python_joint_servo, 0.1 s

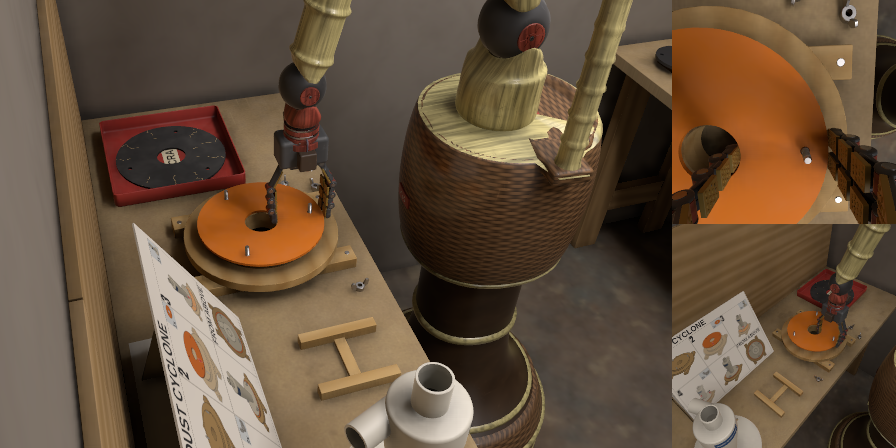R joints -7 12 39 112 0 15 -89, 436 48 77, 1 0 -100, -100 -10 -1, 90. Torso joints 267. Camera 672 1126 992, -21 -73 -65, -97 24 5
arm.servo_j([-0.116, 0.218, 0.685, 1.962, -0.001, 0.265, -1.551])
arm.gripper.move(0.090)
torso.move(0.267)

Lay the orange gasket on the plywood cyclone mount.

arm.servo_j([-0.117, 0.221, 0.685, 1.960, -0.005, 0.266, -1.547])
arm.gripper.move(0.106)
